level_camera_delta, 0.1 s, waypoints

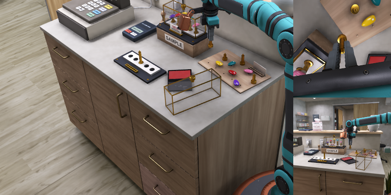R 199 993 1630, 0 100 0, 17 0 -99, 12. Base. Camera 1971, -6 63 77, 99 10 0

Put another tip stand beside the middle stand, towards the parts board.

R433452489500513500489 B500500500
